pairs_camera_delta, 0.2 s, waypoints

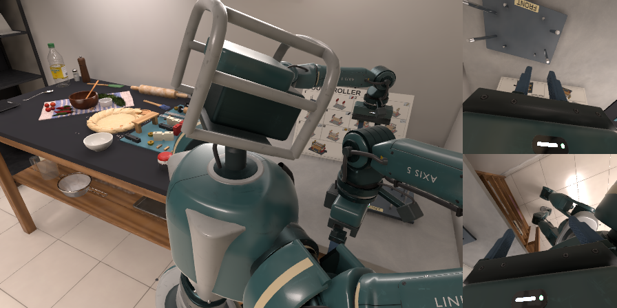R 211 168 566, 0 85 52, -57 43 -70, 110. L 446 -49 994, 0 85 53, -91 -22 36, 32. Base. Camera 1573, 0 -85 -52

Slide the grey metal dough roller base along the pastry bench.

R: position x=+0 y=+0 z=+0 | L: position x=-7 y=+9 z=+5 | base forward=+0 left=+0 turn_left=+0.0
